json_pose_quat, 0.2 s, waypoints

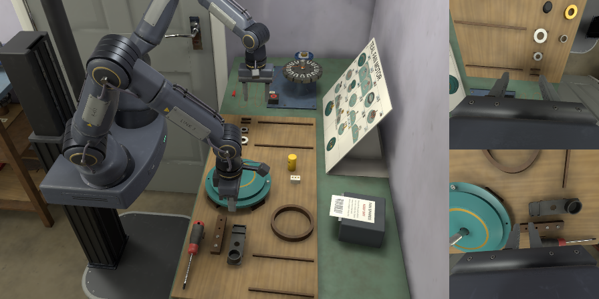R 459 -244 94, 0 0 -100, 0 -100 0, 17. L 484 193 147, 0 0 -100, -100 0 0, 60. Base. Camera 605 -986 958, -15 74 -66, 99 15 -6
{"right": {"position": [0.459, -0.244, 0.094], "rotation": [0.001, -1.000, 0.001, -0.002], "gripper": 0.017}, "left": {"position": [0.484, 0.193, 0.147], "rotation": [0.001, 0.705, -0.709, -0.002], "gripper": 0.060}, "base": [0.000, 0.000, 0.000]}

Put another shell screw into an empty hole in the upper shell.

{"right": {"position": [0.432, -0.286, 0.083], "rotation": [-0.001, -1.000, 0.001, -0.003]}}
